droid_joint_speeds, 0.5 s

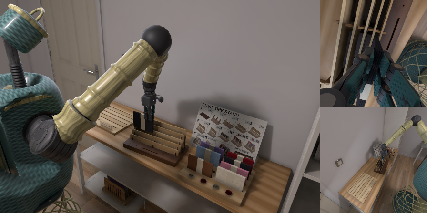R joints 132 12 38 106 -49 -48 -50, 693 -4 1015, 0 -1 -100, -95 -32 0, 12. Torso joints 684. Base. Camera -135 -992 1744, 61 65 -45, 74 -67 3

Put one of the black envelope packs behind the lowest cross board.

[-0.03, -0.02, -0.01, 0.00, -0.03, 0.02, 0.03, 1.00, -0.003, 0.000, 0.000, 0.000]
